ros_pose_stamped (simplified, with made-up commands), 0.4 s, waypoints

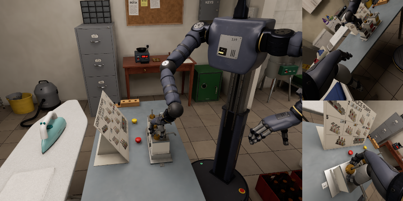R 557 -89 149, 0 0 -100, 8 -100 0, 38, tips 14 21 124, 24 73 126, 6 73 125, -10 41 58, -22 41 52. L 420 381 326, 0 0 -100, -57 82 0, 96, tips 15 12 123, 21 -106 124, 4 -106 125, -13 -107 122, -28 -104 102. Base. Camera 1128 551 807, -57 -68 -46, -76 65 -2
right_pose: {position: {x: 0.5574, y: -0.0894, z: 0.1493}, orientation: {x: 0.999, y: 0.042, z: 0.000, w: 0.001}}
right_gripper: {position: 0.0375}
right_thumb: {thumb_x: 0.0144, thumb_y: 0.0208, thumb_z: 0.1242}
right_index: {index_x: 0.0239, index_y: 0.0734, index_z: 0.1256}
right_middle: {middle_x: 0.0057, middle_y: 0.0733, middle_z: 0.1252}
right_ring: {ring_x: -0.0101, ring_y: 0.0412, ring_z: 0.0579}
right_little: {little_x: -0.0216, little_y: 0.0408, little_z: 0.0522}
left_pose: {position: {x: 0.4198, y: 0.3809, z: 0.3265}, orientation: {x: 0.300, y: -0.954, z: 0.001, w: 0.001}}
left_gripper: {position: 0.0960}
left_thumb: {thumb_x: 0.0151, thumb_y: 0.0120, thumb_z: 0.1231}
left_index: {index_x: 0.0211, index_y: -0.1057, index_z: 0.1242}
left_middle: {middle_x: 0.0040, middle_y: -0.1062, middle_z: 0.1253}
left_ring: {ring_x: -0.0125, ring_y: -0.1069, ring_z: 0.1215}
left_little: {little_x: -0.0281, little_y: -0.1044, little_z: 0.1022}
base: {forward: 0.0000, left: 0.0000, turn_left: 0.000}

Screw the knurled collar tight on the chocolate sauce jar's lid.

right_pose: {position: {x: 0.5564, y: -0.0910, z: 0.1497}, orientation: {x: 0.897, y: 0.443, z: -0.002, w: 0.000}}
right_gripper: {position: 0.0393}
right_thumb: {thumb_x: 0.0144, thumb_y: 0.0202, thumb_z: 0.1242}
right_index: {index_x: 0.0241, index_y: 0.0737, index_z: 0.1256}
right_middle: {middle_x: 0.0057, middle_y: 0.0747, middle_z: 0.1251}
right_ring: {ring_x: -0.0101, ring_y: 0.0404, ring_z: 0.0640}
right_little: {little_x: -0.0212, little_y: 0.0395, little_z: 0.0562}
left_pose: {position: {x: 0.4197, y: 0.3805, z: 0.3269}, orientation: {x: 0.300, y: -0.954, z: 0.000, w: 0.001}}
